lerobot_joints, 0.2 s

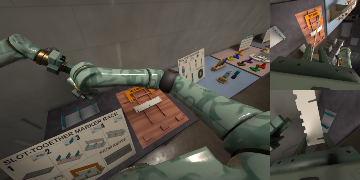R joints 79 2 -77 97 70 -91 -20, 475 153 302, 50 45 -74, -47 -57 -67, 54. L joints 98 37 -94 62 -67 91 -29, 572 159 348, -8 -74 -67, -32 -62 72, 24. Torso joints 395. Base. Camera 125 -21 629, 66 -18 -73, -26 -97 0
{"right_j1.pos": 78.6, "right_j2.pos": 1.7, "right_j3.pos": -76.7, "right_j4.pos": 97.3, "right_j5.pos": 69.9, "right_j6.pos": -90.8, "right_j7.pos": -19.7, "right_grip.pos": 49, "left_j1.pos": 98.5, "left_j2.pos": 37.1, "left_j3.pos": -94.3, "left_j4.pos": 62.1, "left_j5.pos": -66.9, "left_j6.pos": 90.6, "left_j7.pos": -28.6, "left_grip.pos": 22, "t1.pos": 395.3, "forward.pos": 0.0, "left.pos": 0.0, "turn_left.pos": 0.0}

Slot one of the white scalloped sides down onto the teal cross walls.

{"right_j1.pos": 78.6, "right_j2.pos": 1.8, "right_j3.pos": -76.8, "right_j4.pos": 97.7, "right_j5.pos": 69.9, "right_j6.pos": -91.0, "right_j7.pos": -19.5, "right_grip.pos": 41, "left_j1.pos": 98.5, "left_j2.pos": 37.1, "left_j3.pos": -94.3, "left_j4.pos": 62.1, "left_j5.pos": -66.9, "left_j6.pos": 90.6, "left_j7.pos": -28.5, "left_grip.pos": 22, "t1.pos": 395.3, "forward.pos": 0.1, "left.pos": 0.1, "turn_left.pos": 0.0}
